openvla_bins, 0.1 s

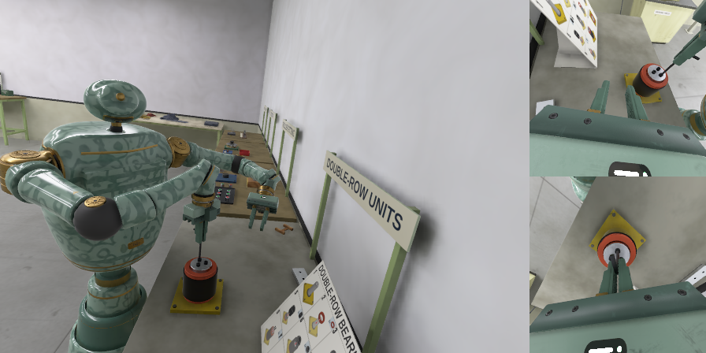R -200 192 846, -12 95 29, 54 -18 82, 5. L -29 172 943, -23 76 -60, -97 -17 15, 30. Base. Camera 667, 13 -95 -29

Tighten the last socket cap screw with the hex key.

128 129 128 128 128 128 1 128 128 128 128 128 128 69 128 128 128
